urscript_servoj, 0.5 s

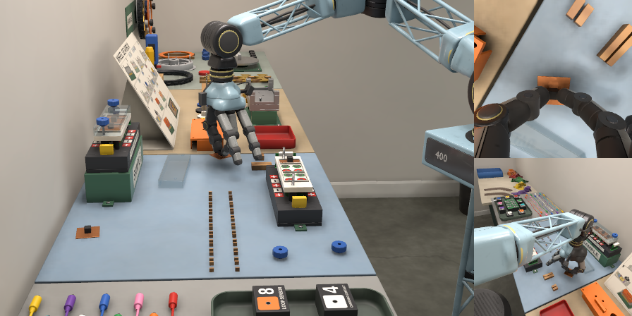R joints 95 70 79 103 -72 75 -99, 513 -486 49, 0 0 -100, -22 97 0, 8, tips 0 -17 175, 30 113 166, 0 15 178, -30 113 166. Torso joints 476. Camera 1043 862 558, -37 -86 -35, -92 39 0
servoj([1.6602, 1.2196, 1.3794, 1.8008, -1.2648, 1.3113, -1.7288])
rq_move(241)
set_thumb([0.000, -0.017, 0.175])
set_index([0.030, 0.113, 0.166])
set_middle([0.000, 0.015, 0.178])
set_ring([-0.030, 0.113, 0.166])
set_torso([0.476])

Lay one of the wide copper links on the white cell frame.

servoj([1.7208, 1.1447, 1.5555, 1.9928, -1.1851, 1.3859, -1.9817])
rq_move(255)
set_thumb([0.000, -0.010, 0.173])
set_index([0.030, 0.099, 0.175])
set_middle([0.000, 0.006, 0.175])
set_ring([-0.030, 0.098, 0.174])
